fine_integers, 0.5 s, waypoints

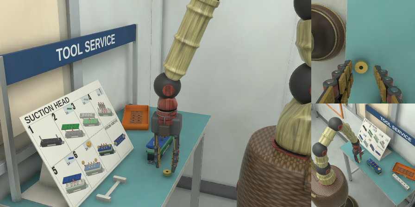R 430 98 50, 1 -9 -100, 97 24 -1, 40. Base. Camera 45 985 605, 41 -85 -34, -90 -44 3
42981,9831,4988,19007,24188,-900,4043,0,0,0

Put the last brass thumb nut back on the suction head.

42516,9376,4841,19398,24750,-36,4042,3,-8,-2
